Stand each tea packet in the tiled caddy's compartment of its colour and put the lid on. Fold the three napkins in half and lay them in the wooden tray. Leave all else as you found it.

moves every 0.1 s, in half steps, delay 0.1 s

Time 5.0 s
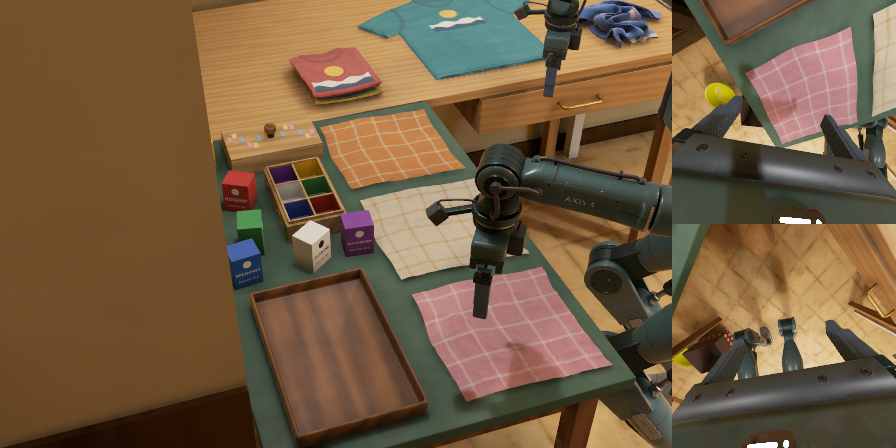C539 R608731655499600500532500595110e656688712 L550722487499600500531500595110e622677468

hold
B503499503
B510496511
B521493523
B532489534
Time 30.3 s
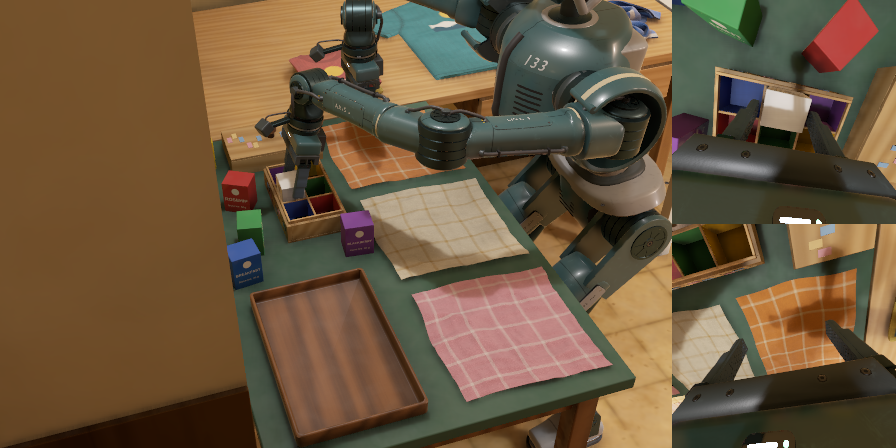C539 R504731629500600499471500596110e511688703 L469747587479598494471500596068e536691541

L502486501
L500474500
L498466499
L496456495
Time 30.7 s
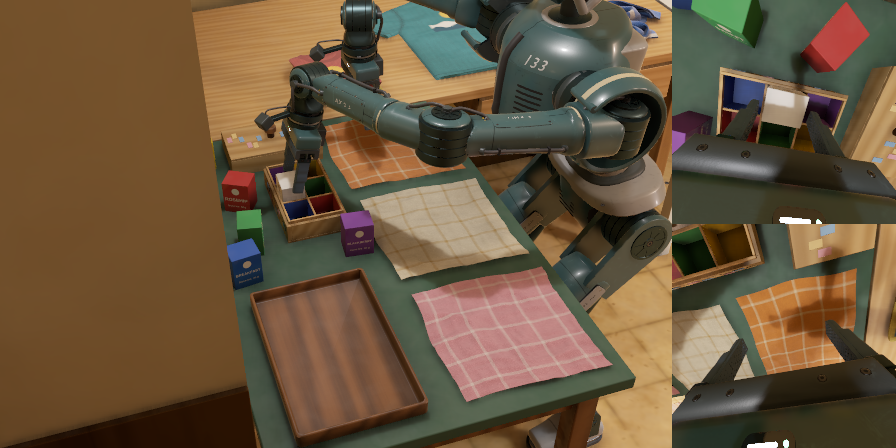C539 R504731629500600499471500596110e511688703 L469743587479598494471500596068e537689541

L491450488499502502500
L481466470499506506500
L468486452499508509500
L462500444499510509500
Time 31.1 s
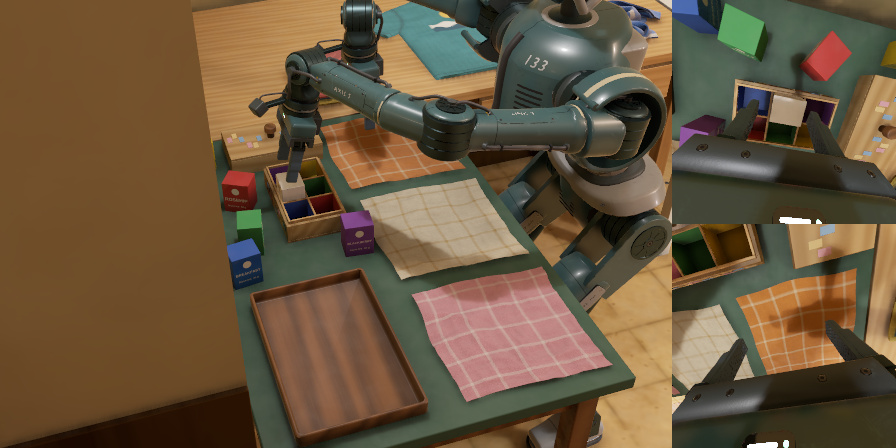C539 R504731629500600499471500596110e511688703 L465734581475597494474499597068e538686538

L462508444496510510500
L462510444496510510500e505504480
L462510444498510511500
L467508451499510509500
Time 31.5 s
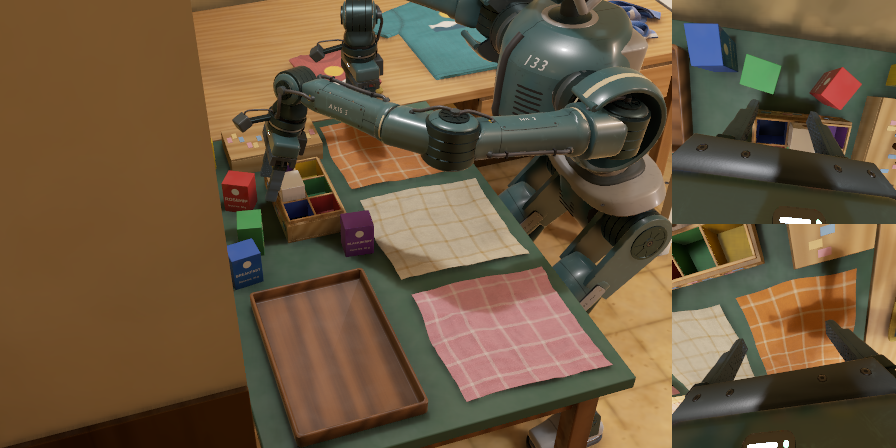C539 R504731629500600499471500596110e511688703 L457736569468595495482500598068e539687534

L471508456497508508500
L477504465499506506500
L482502472499504506500
L487502480
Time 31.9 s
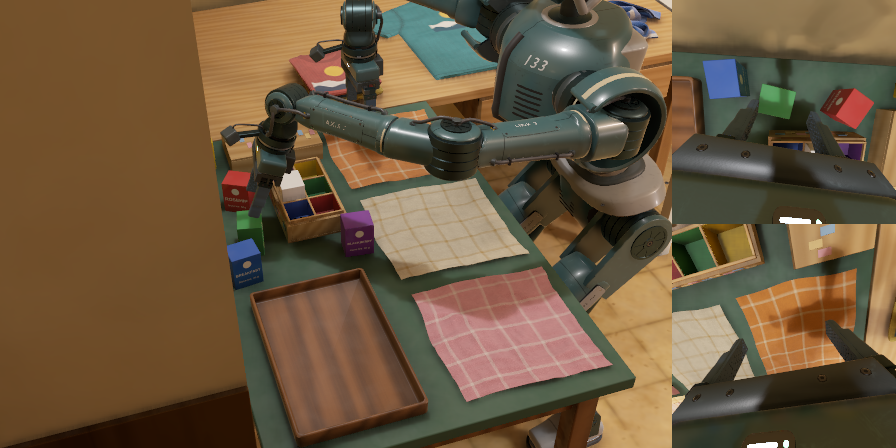C539 R504731629500600499471500596110e511688703 L451737560463593495487500599068e539689531

L491504488499502502500
hold
hold
hold
L500504500
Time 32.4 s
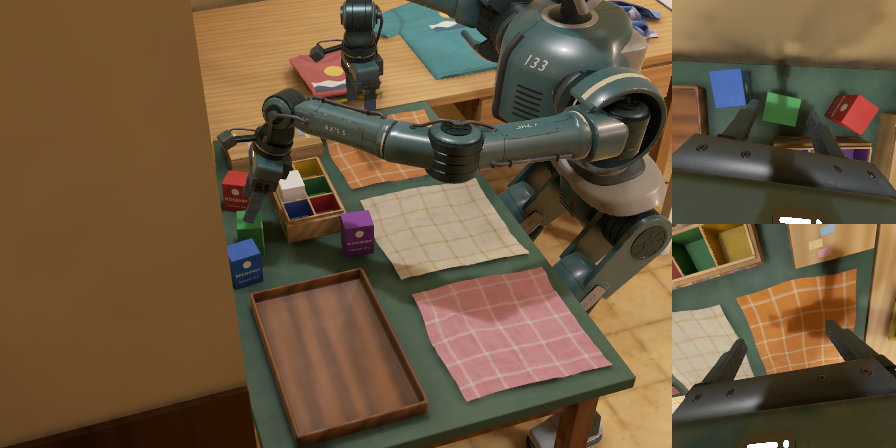C539 R504731629500600499471500596110e511688703 L450738559462592495488500599068e539690531

L500510500
L500518500
L500524500502500501500
L498530499
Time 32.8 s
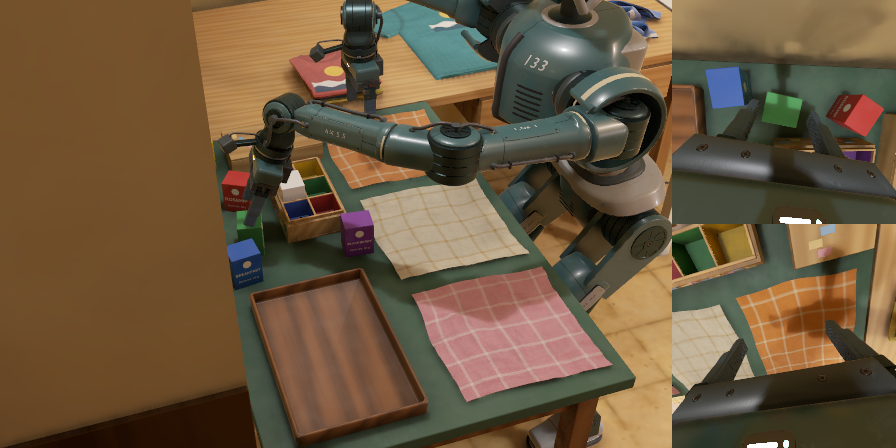C539 R504731629500600499471500596110e511688703 L450741559462592496488500599068e539692530

L498532499
L500530500
L500522500
L500516500
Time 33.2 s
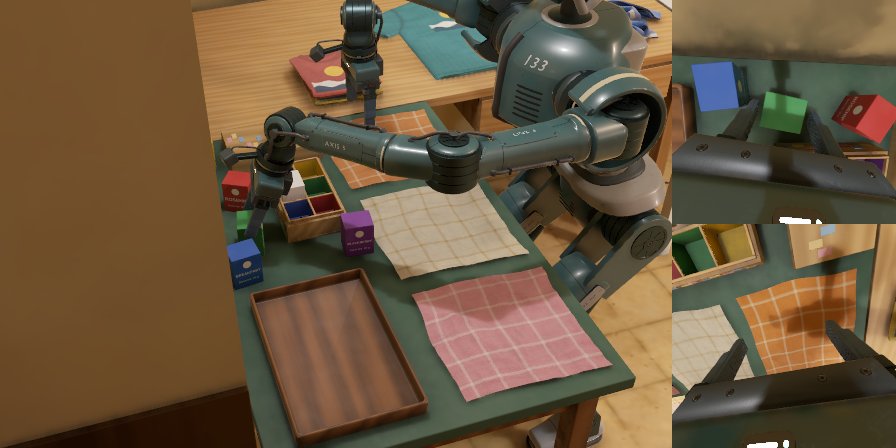C539 R504731629500600499471500596110e511688703 L450747558462592496488499599068e539695530

L498510499
L500504500499500502500
hold
hold
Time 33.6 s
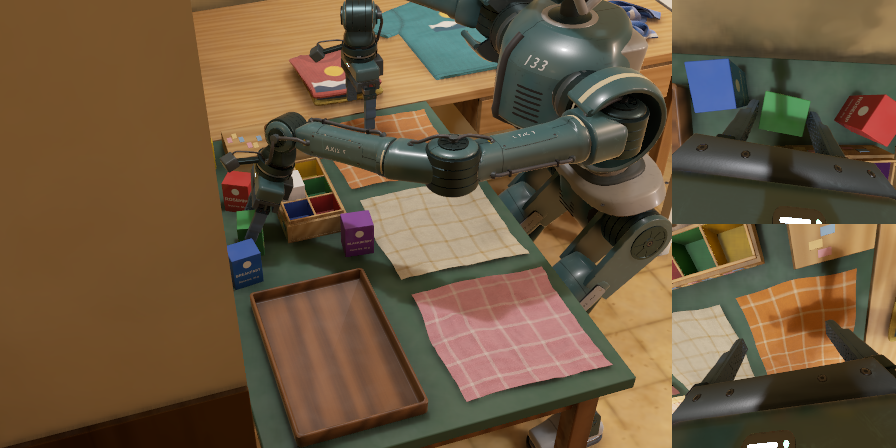C539 R504731629500600499471500596110e511688703 L450749558461592496488500599068e539696530

L498498499500500500497
L498500499500500500496
L500500500
L502500501500500500497
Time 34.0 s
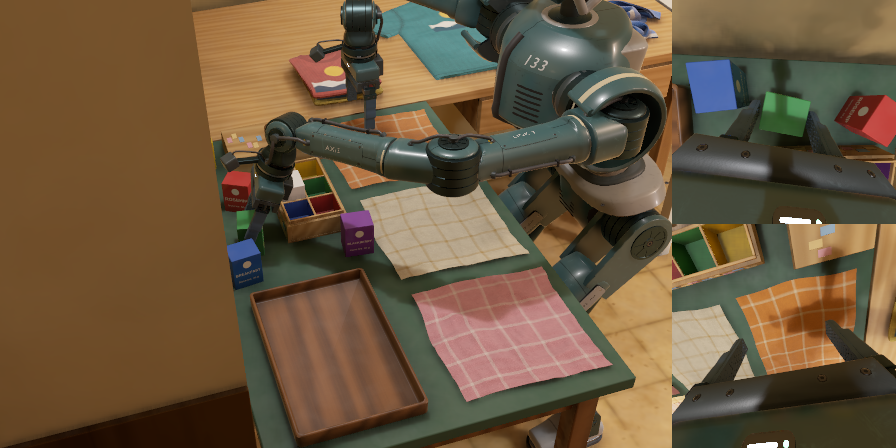C539 R504731629500600499471500596110e511688703 L450749558461592495488500599064e539696530

hold
L500500500500500500497
hold
L500500500500500500497
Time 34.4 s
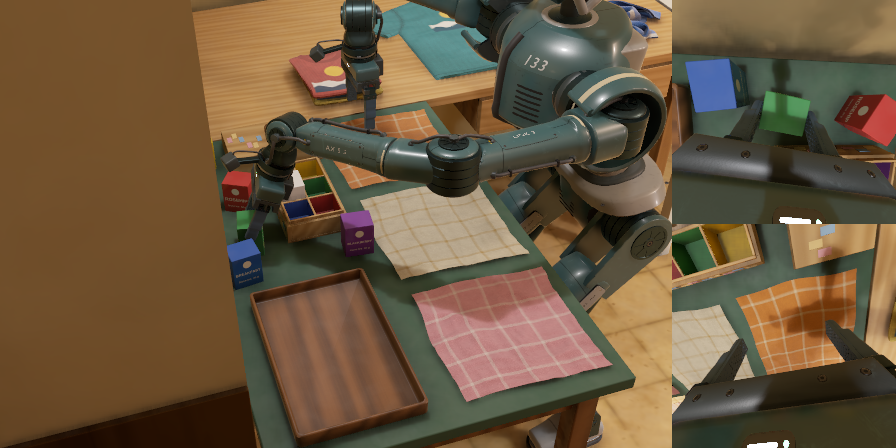C539 R504731629500600499471500596110e511688703 L450749558461592495488500599058e539696530

hold
L500500500500500500497
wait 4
R493500500499500502500 L500494500e499488502
R483500501498500503496 L500488500
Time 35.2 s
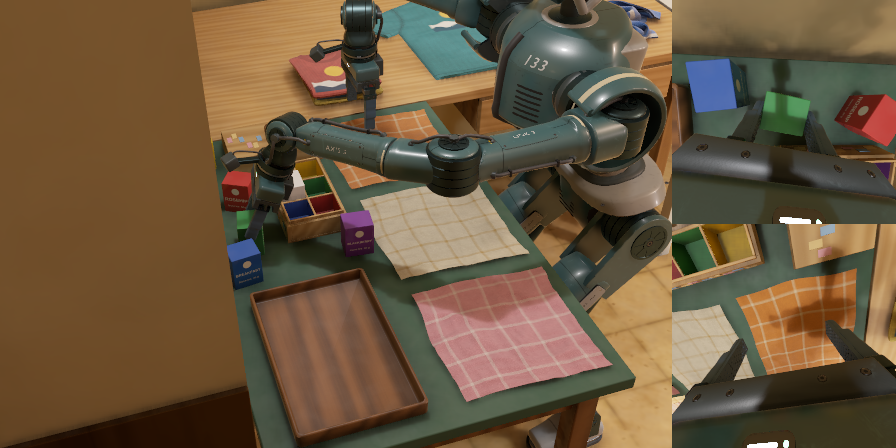C539 R504731629499600499471500596110e511688703 L450749558461592495488500599054e539695530

R473500502500500504500 L502478501
R461500502499500506493 L504470500
R448498501496500510500 L504458500
R438498502496500514495 L506452501
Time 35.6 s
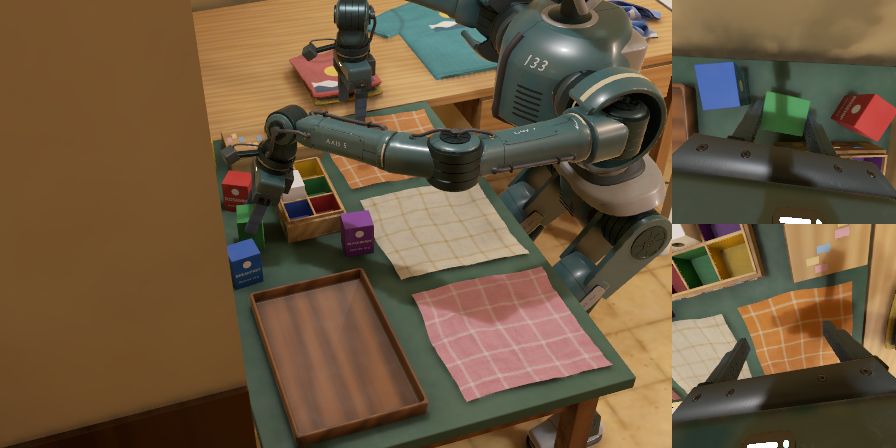C539 R498731629496600498471501596102e511688703 L451744558461592496488500599054e540693529

R428498502496498514500 L508446503
R423498502496498514495 L512446507500498500500
R422498501495500516500 L523454516501496498500
R422498501495500516495 L533462527501494498500
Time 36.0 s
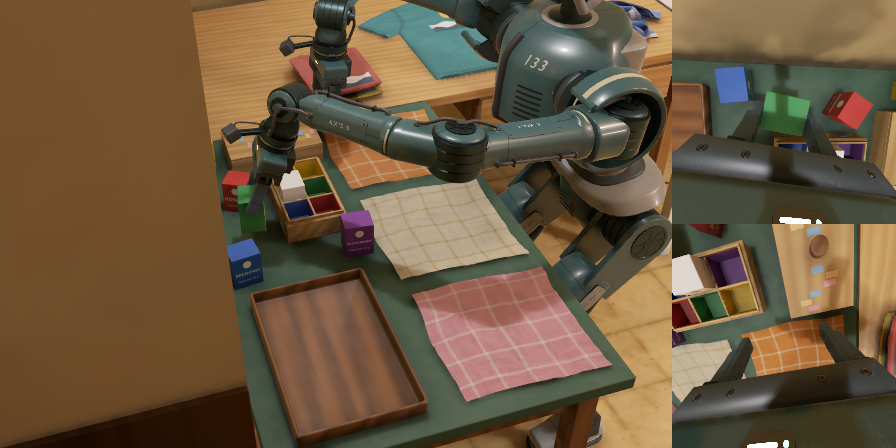C539 R481731629485599495471501596092e511689703 L453732560461592495487500599054e541686528

R423498502497498517500 L538476533500494500500e508474491
R421498503497498517494 L543490536500492500500
R421498503495500516500 L547498538500492500500
R423500502495500516495 L547502538500492500500
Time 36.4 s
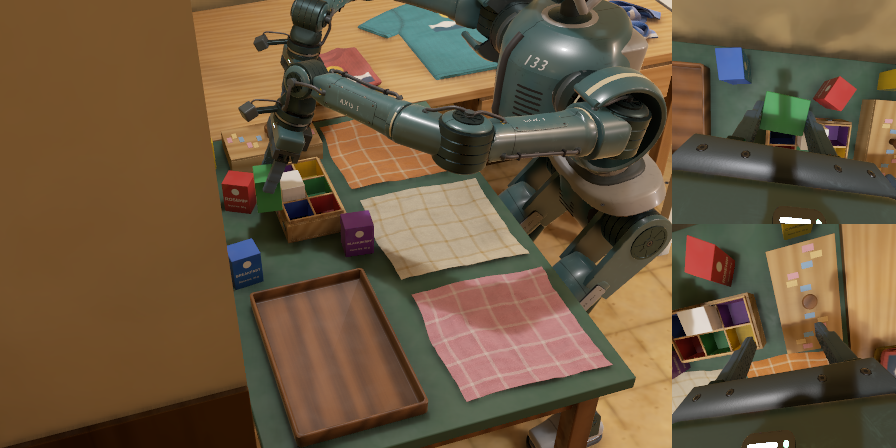C539 R463730630474596491470500595081e510690701 L462727567462592493482499598054e543682526

R423498502495500516500 L546500540500492500500
R422498501495500516496 L544498539500492500500
R422500501495498516500e493500484 L544500539500492500500
R423502499495498516497 L546502540501492498500e499486509
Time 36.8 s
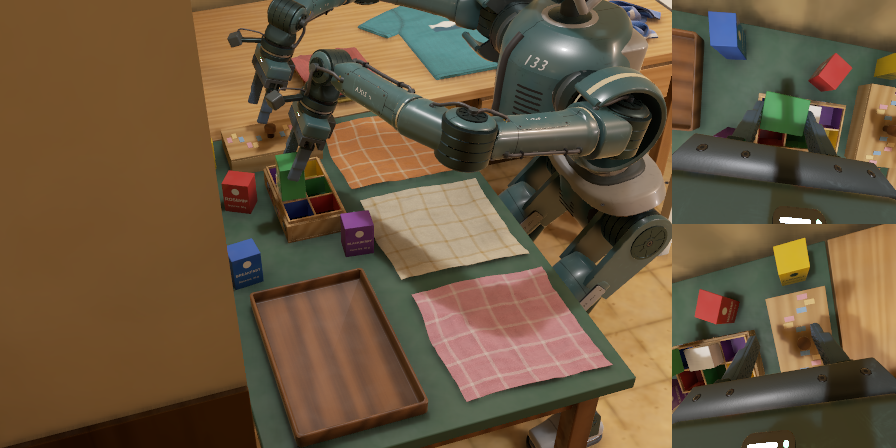C539 R446730630463592488470500595072e508691698 L472727576462592491476500597054e543680526

R424506498496500514500 L543504541501494498500e497488512
R425512496496500510500 L538510542500494500500e494492517
R433518494 L523520538
R443520493 L508526533500498500500
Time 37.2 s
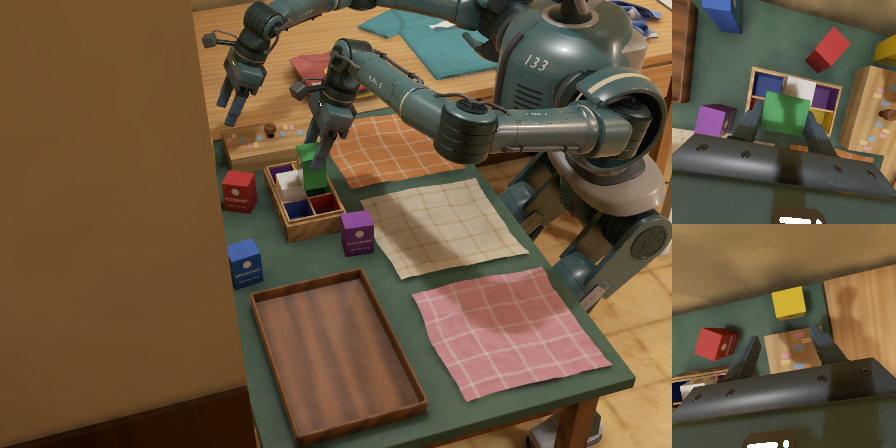C539 R429732630456588485469500595069e505693690 L481729585462592489471500596054e542678529

R457518494501500503500 L499526525
R465514495 L496522518
R477510495 L497516512
R486508496 L499510506
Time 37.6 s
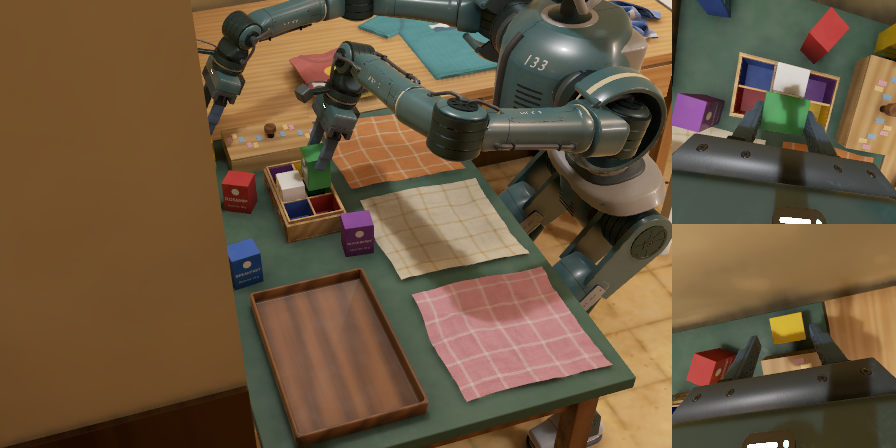C539 R420735629455588485469500595069e503694683 L481734590462592489470500595054e540681533

L500504504
hold
L500500500
hold
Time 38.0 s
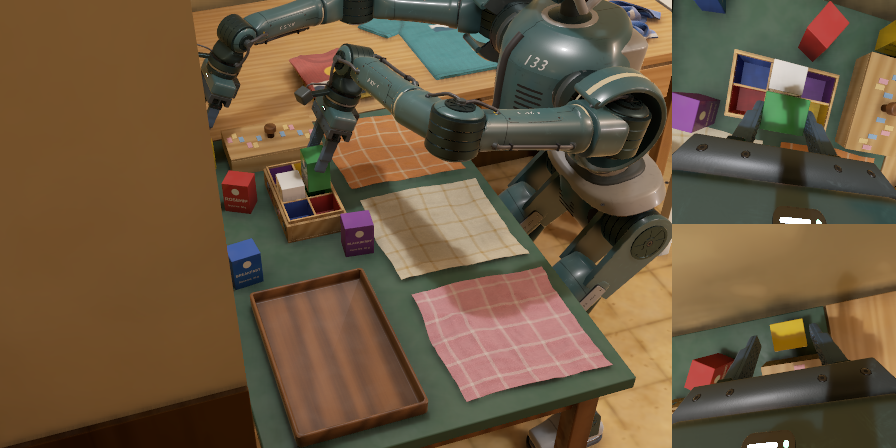C539 R419736629455588485469500595069e503695682 L480735591462592489470499595054e540681533

hold
L500502500
L498504499
L498508499501500498500
L498510499
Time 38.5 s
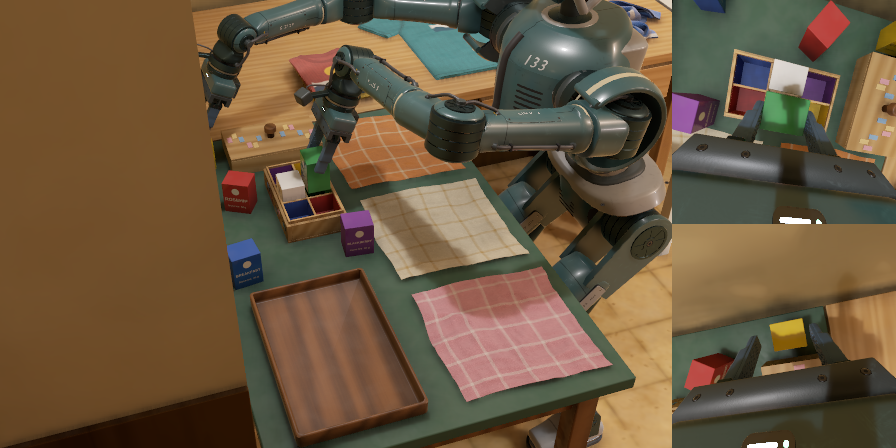C539 R419736629455588485469500595069e503695682 L480736591463592489470499595054e540682533

L501510498
L501510498
L500512500
L500512500
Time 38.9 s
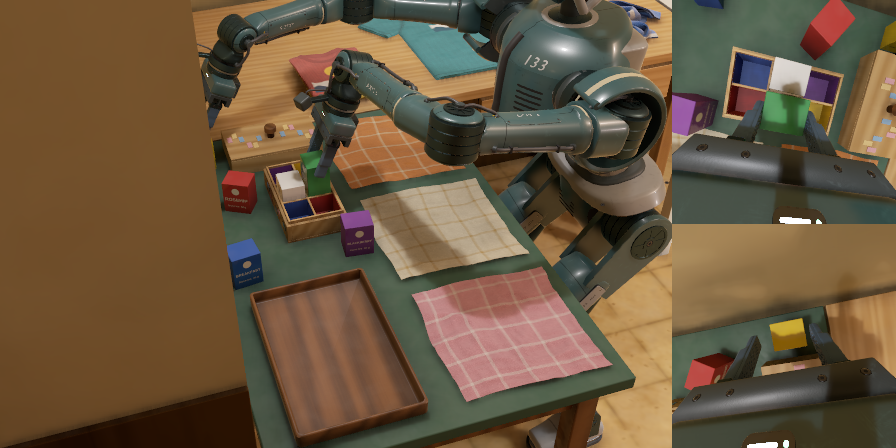C539 R419736629455588485469500595069e503695682 L480739590463592489470499595054e540683533

L500510500
L500510500
L500510500
L500512500
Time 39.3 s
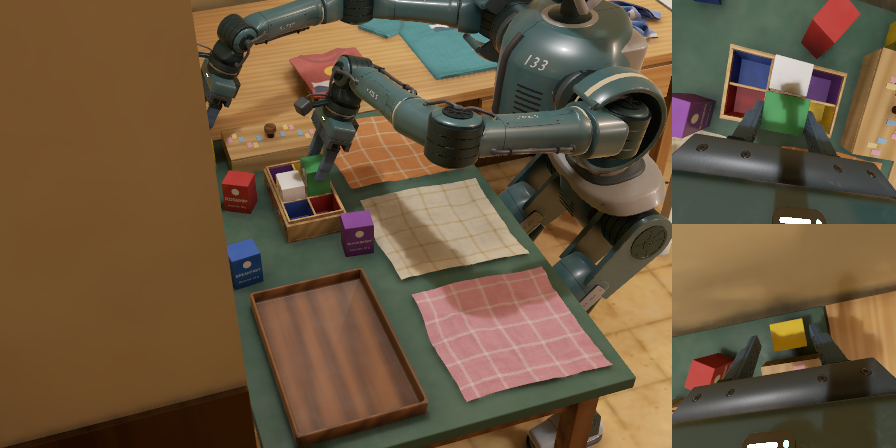C539 R419736629455588485469500595069e503695682 L480741590463592489470499595054e539685533

L502512501
L502512501
L500510500
L500510500
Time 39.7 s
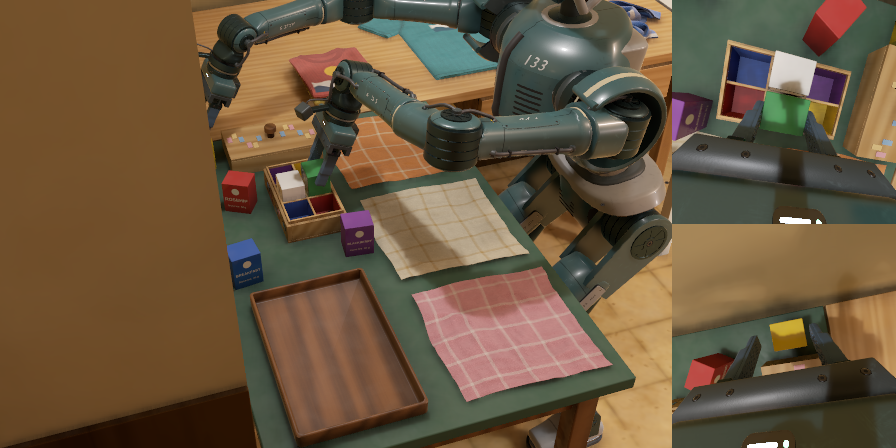C539 R419736629455588485469500595069e503695682 L480744591463592489470499595054e539686533

L500510500
L500512500
L500512500
L500510500
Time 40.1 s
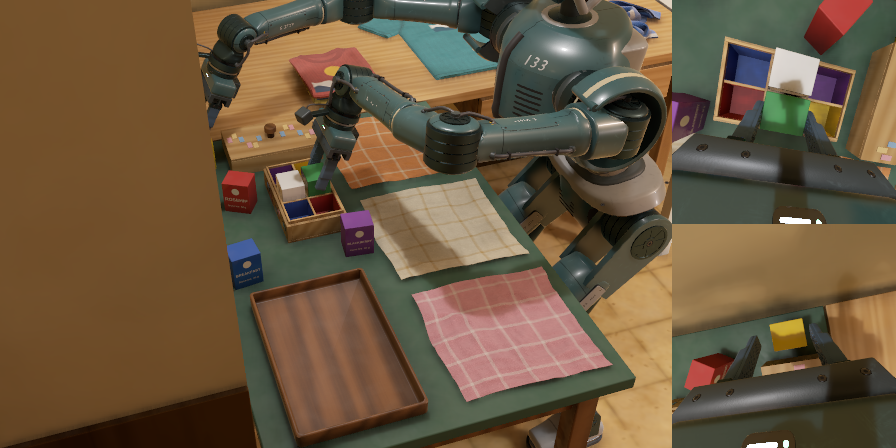C539 R419736629455588485469500595069e503695682 L480746590463592489470499595054e539688533

L499510502
L499508502
L500500500
hold
hold
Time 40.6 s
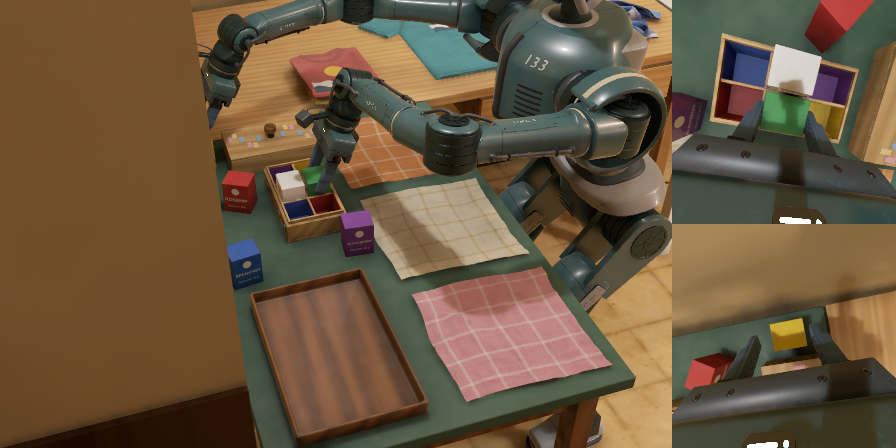C539 R419736629455588485469500595069e503695682 L480748591463592489470499595054e539688533

hold
hold
hold
L500500500500500500508
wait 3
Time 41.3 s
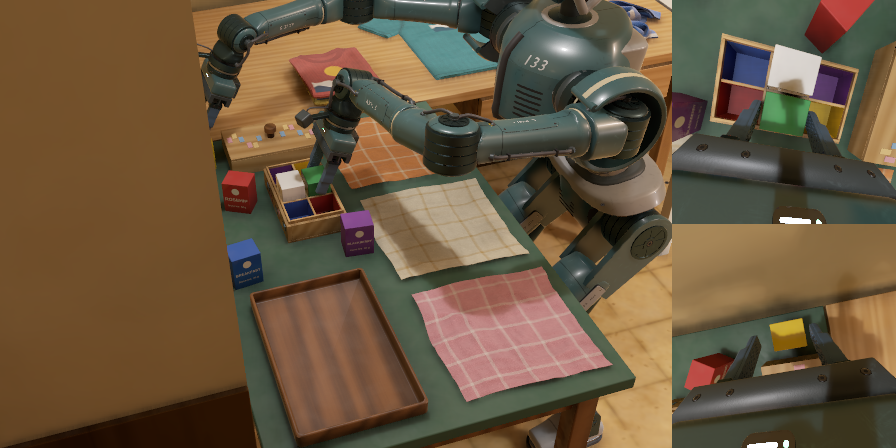C539 R419736629455588485469500595069e503695682 L480748591463592489470499595062e539688533

L500492500
L500482500
L500468500
L498458499
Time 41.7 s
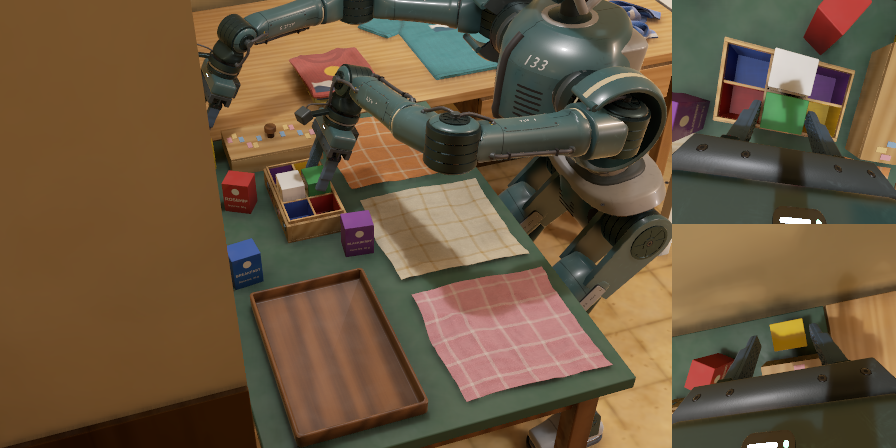C539 R419736629455588485469500595069e503695682 L480744591463592489470499596062e539687533

L495446492500498500500
L488442481
L477460457499496502500
L465482436499494502500
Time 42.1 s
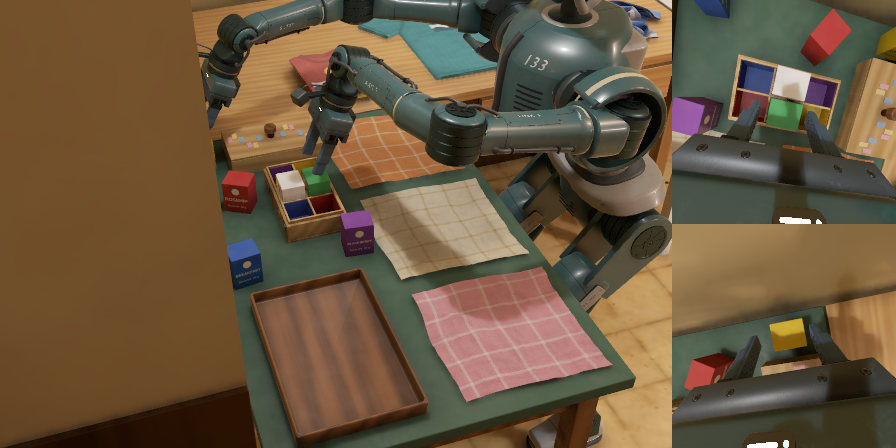C539 R419736629455588485469500595069e503695682 L478733586463592489469499595062e541682531

L457498424499492502500e510502473
L455504425499494502500e509502477
L458504427499494502500
L457502424498492503500
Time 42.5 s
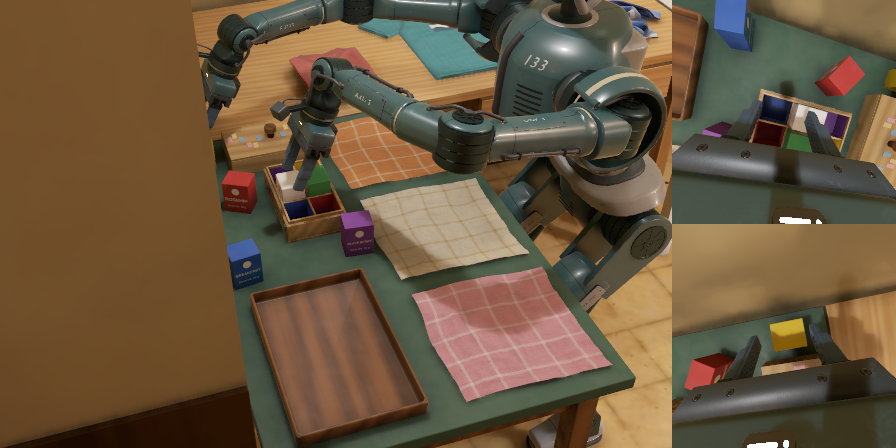C539 R419736629455588485469500595069e503695682 L468733569463592486464499593062e543683525

L456502426498494503500
L457504424499494502500
L457504424499494502500
L458504427498494503500
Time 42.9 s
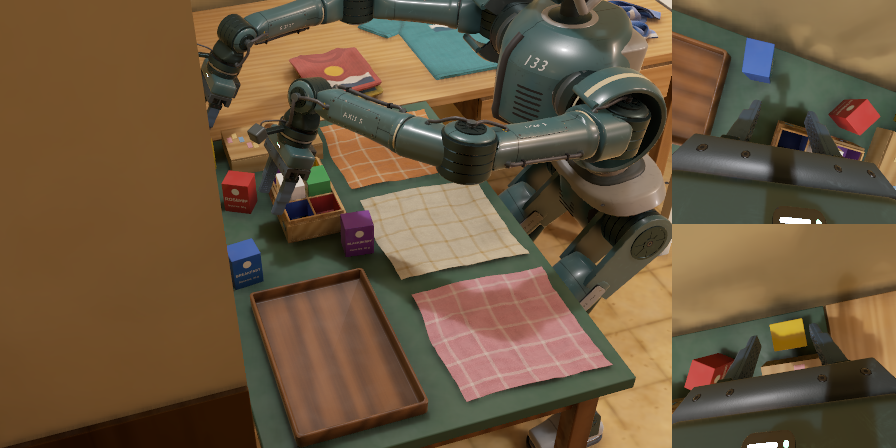C539 R419736629455588485469500595069e503695682 L459733553462591483459500591062e543686523

L462508436
L467512447499496502500e496506507
L472514457
L478512467
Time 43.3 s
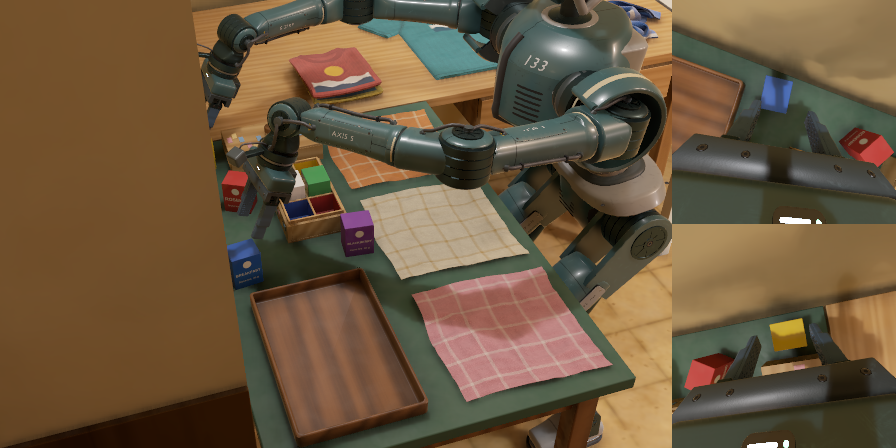C539 R419736629455588485469500595069e503695682 L451736540461590482457500590062e543688524

L485510479
L490504486
L495502492
hold
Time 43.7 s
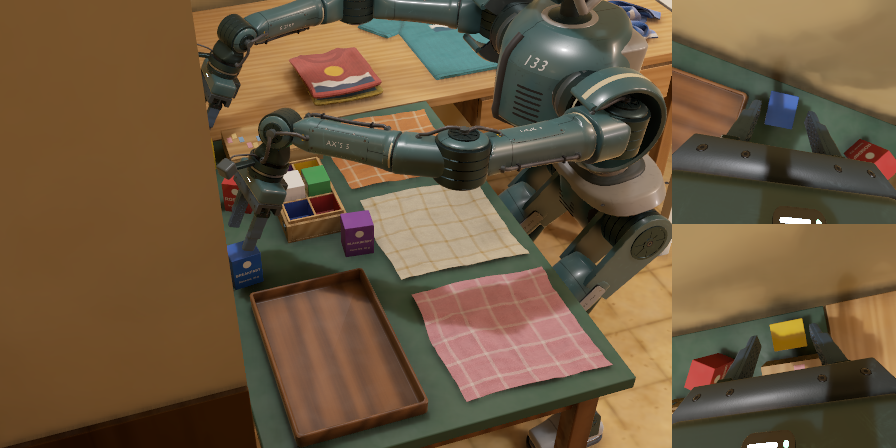C539 R419736629455588485469500595069e503695682 L449737537461590482457500590062e542689525

hold
hold
L500504500
L500510500
L500518500
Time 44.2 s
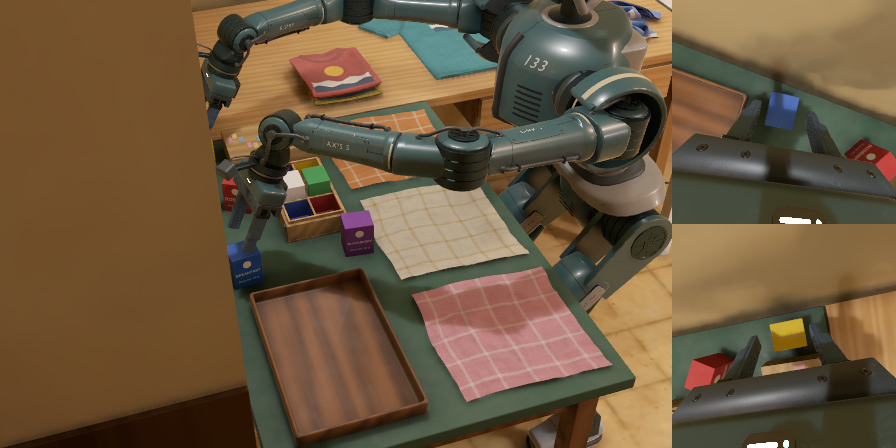C539 R419736629455588485469500595069e503695682 L449738537461590482457500590062e542690525

L500524500
L500530500
L500532500502502501500
L500528500
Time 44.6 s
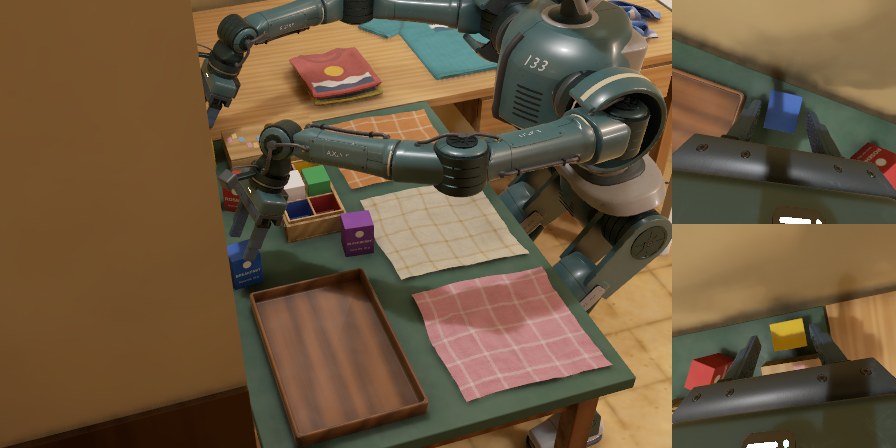C539 R419736629455588485469500595069e503695682 L449744537461590482457500590062e542692525

L501522498
L500516500
L500510500
hold
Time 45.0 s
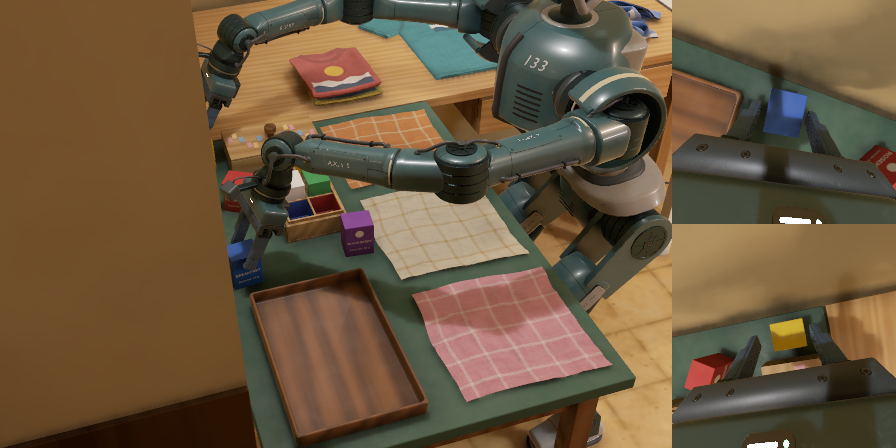C539 R419736629455588485469500595069e503695682 L449748536461590482458499591062e542695524

L500502500
L500502500500500500497
L500500500500500500496
hold
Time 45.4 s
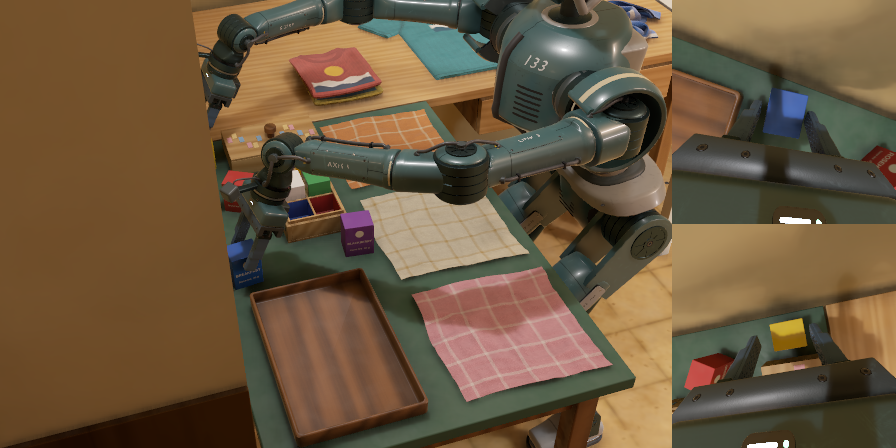C539 R419736629455588485469500595069e503695682 L449749536461590482458499591058e542695524

L500500500500500500497
L500500500
L500500500500500500497
hold
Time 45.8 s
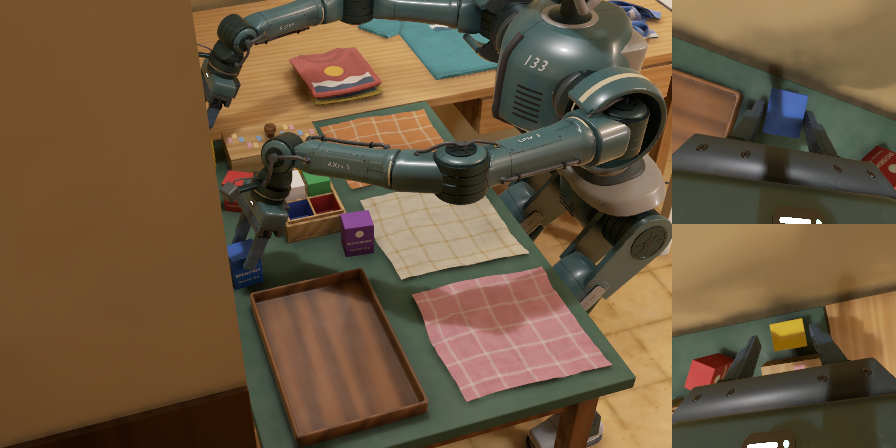C539 R419736629455588485469500595069e503695682 L449749536461590482457499591052e542695524

L500500500500500500497
hold
L500500500500500500497
hold
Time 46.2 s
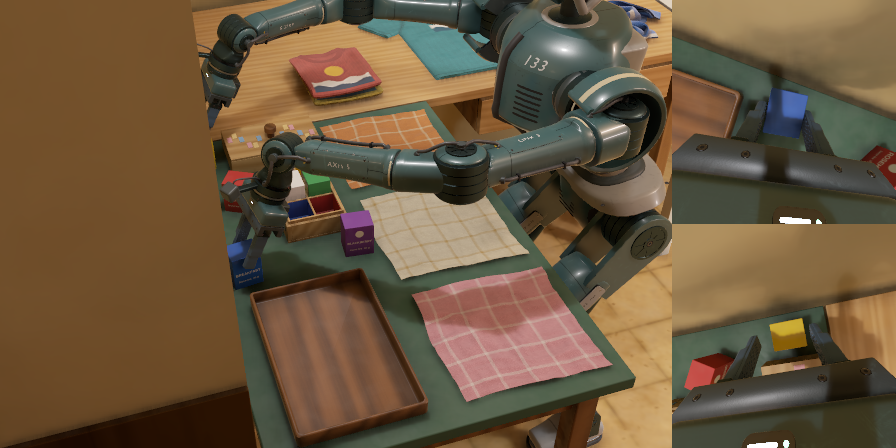C539 R419736629455588485469500595069e503695682 L449749536461590482458499591046e542695524

L500500500500500500497
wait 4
L502492501
L503484502500502500500
L504472500500506500500
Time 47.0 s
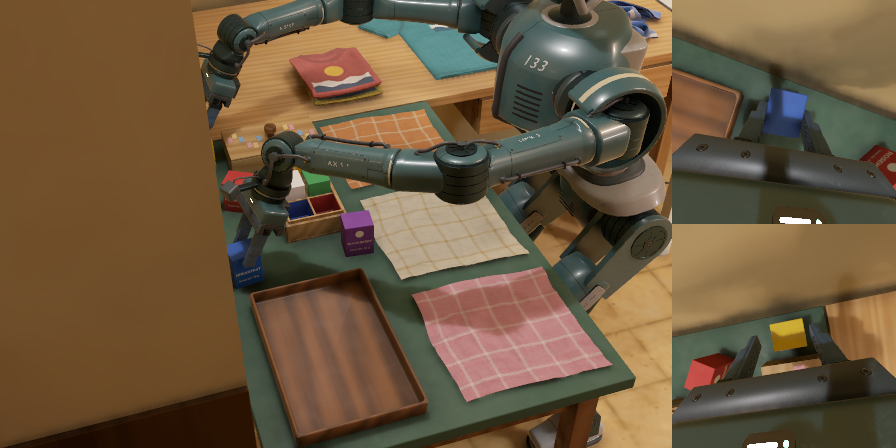C539 R419736629455588485469500595069e503695682 L449747537461590483458499591045e542694524

L506464501500510500500
L509452505500514500500e508470486
L510446506500518500500
L514452511500524500500
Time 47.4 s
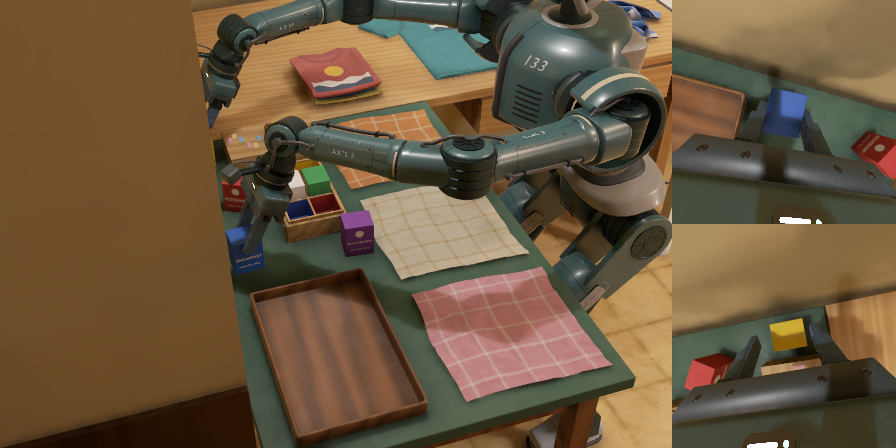C539 R419736629455588485469500595069e503695682 L451737538459590487468499595045e544689520

L517464515500530500500
L516478519500532500500
L515486521500532500500
L513492520498532499500
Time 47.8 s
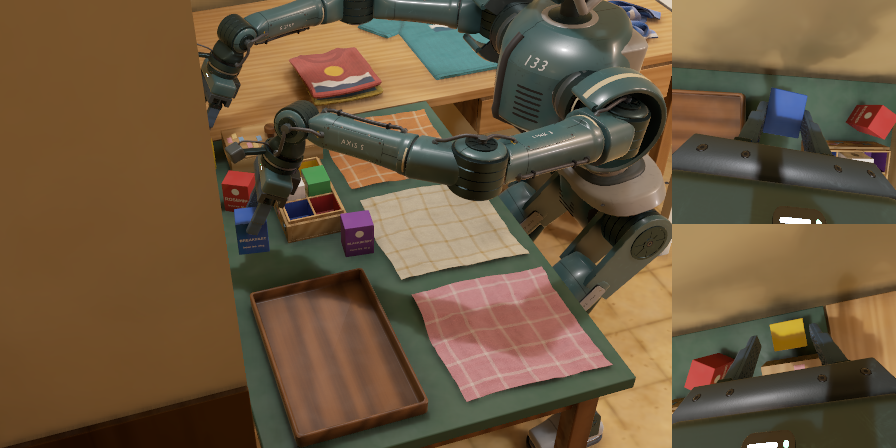C539 R419736629455588485469500595069e503695682 L455731542457590496491500600045e548687515

L515494521500532500500
L515498521500530500500
L515498521500532500500
L514498523501532498500
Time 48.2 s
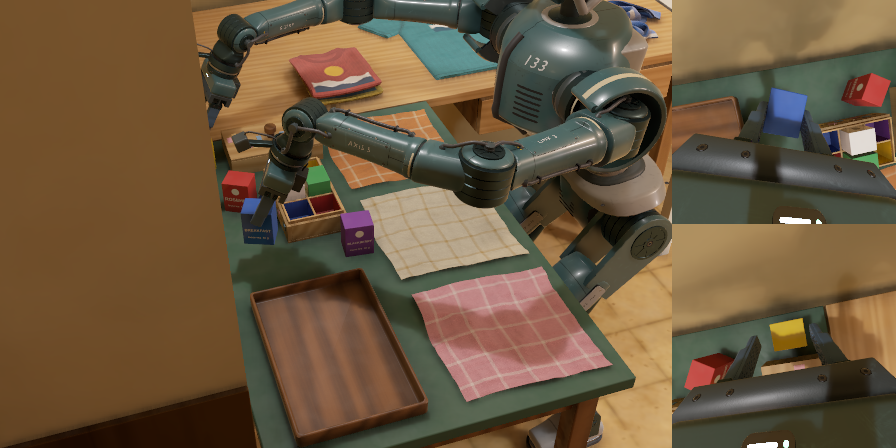C539 R419736629455588485469500595069e503695682 L458730546457590507515500599045e549689512

L513498520501532498500e504502493
L513498520500532500500e504500493
L515500521500532500500e503500495
L515500521500532500500
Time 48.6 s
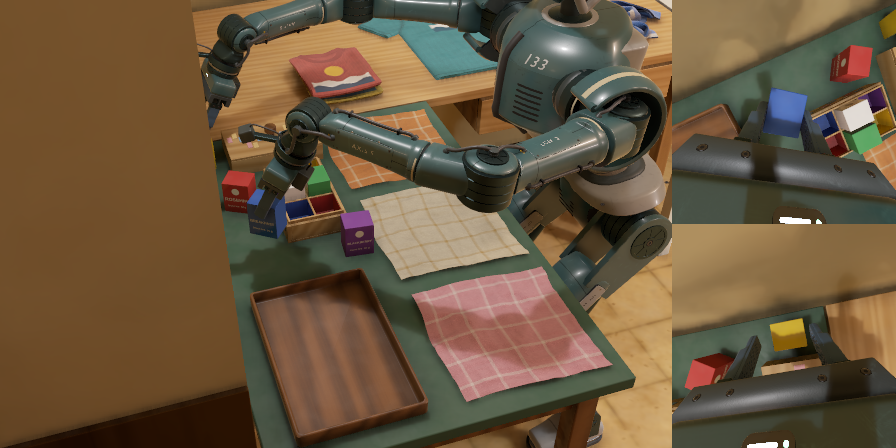C539 R419736629455588485469500595069e503695682 L461730551460590517539500592045e550689511

L515498521500532500500
L515498521500532500500
L514500523500532500500
L514498523500532500500
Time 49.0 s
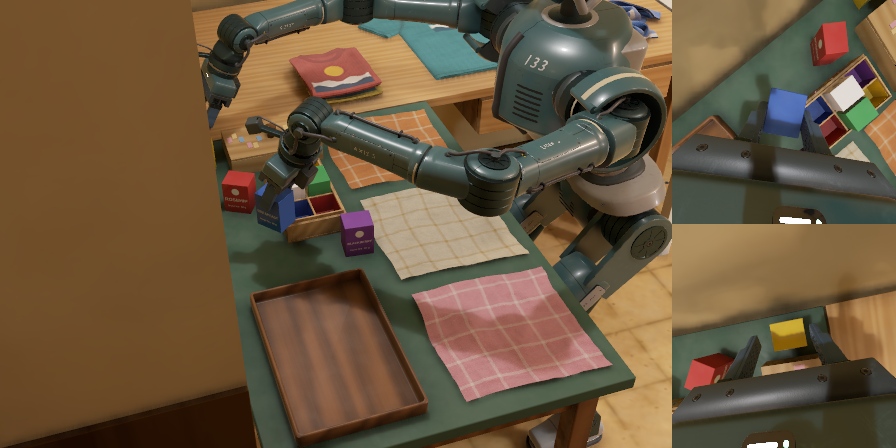C539 R419736629455588485469500595069e503695682 L464730556466590526561500580045e550691511

L515498521500532500500
L513498520500532500500
L512500522500532500500
L514498523500532500500
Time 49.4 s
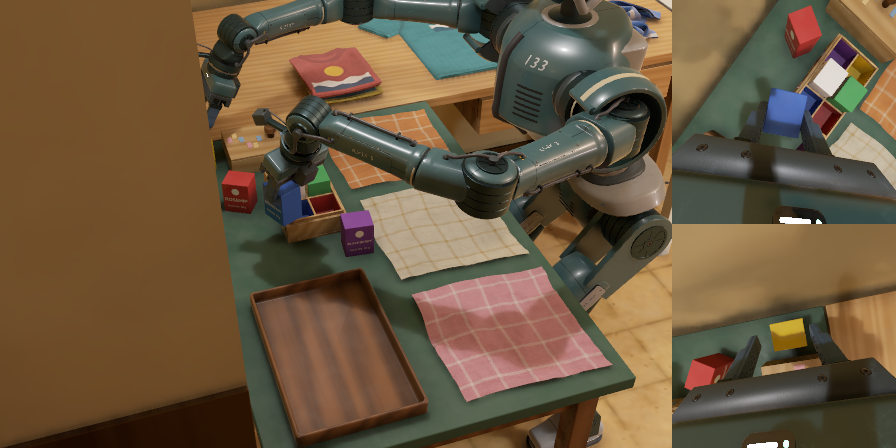C539 R419736629455588485469500595069e503695682 L467730560473590534578500562045e549692512

L515498521500532500500
L515498521500532500500
L516502524500530500500
L515506526498528499500e492498514
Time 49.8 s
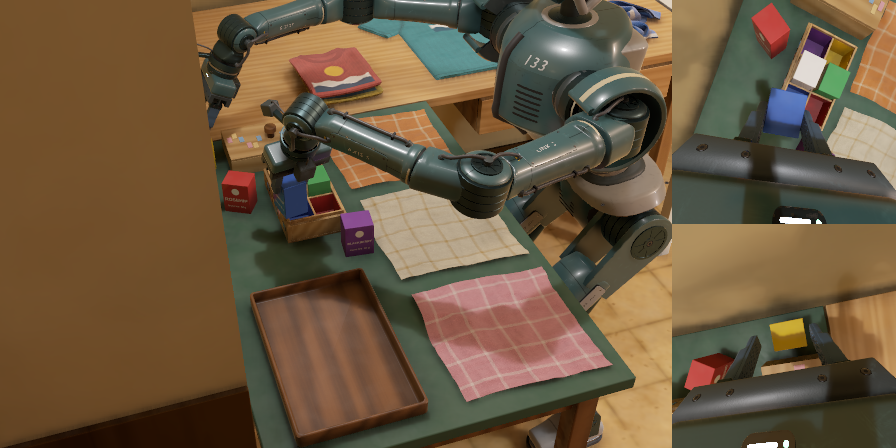C539 R419736629455588485469500595069e503695682 L471729565482590539591501542045e548694514

L512510526500524500500
L508516526500514500500
L504522524500506500500
L502518515
